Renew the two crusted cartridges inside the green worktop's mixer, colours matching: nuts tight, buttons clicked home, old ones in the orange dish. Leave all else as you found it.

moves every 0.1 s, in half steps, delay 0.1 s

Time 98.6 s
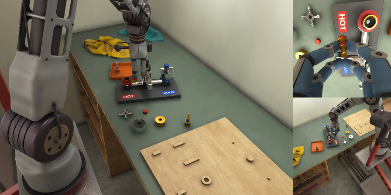C539 R485642460500600499490501599005t518491646i518513646m482505645r482495645e452520395

R454508573
R471520548
R488526522
R498518504
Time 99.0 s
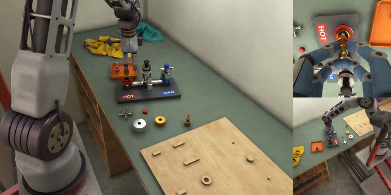C539 R478645471500600499490501599005t518491646i518513646m482505645r482495645e450523402

R500506500
hold
R500500500
hold
R500504496506500501500
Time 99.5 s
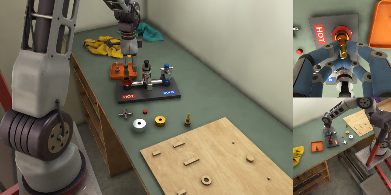C539 R478646471500600500490500599005t518491646i518513646m482505645r482495645e451524403

R500510493513500502500
R501514494
R501516497504500500500
R500518500
